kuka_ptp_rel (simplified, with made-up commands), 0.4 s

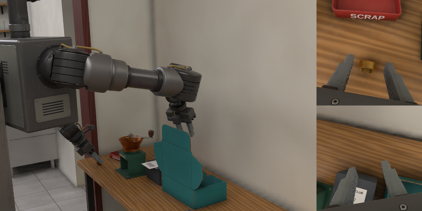R joints 75 20 -78 77 -73 -31 -53, 669 -133 197, 41 9 -91, 20 -98 0, 40. L joints 62 51 -117 106 -2 -42 -84, 505 286 31, 59 -16 -79, -26 -97 0, 50. Torso joints 893. Base. Camera -558 -1293 664, 67 72 -20, 73 -68 -4

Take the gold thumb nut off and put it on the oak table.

R: PTP_REL {A1 -0.06, A2 -0.01, A3 -0.03, A4 -0.04, A5 0.10, A6 -0.03, A7 -0.07}
L: PTP_REL {A1 8.68, A2 -6.95, A3 1.85, A4 -5.83, A5 -31.18, A6 11.81, A7 21.49}
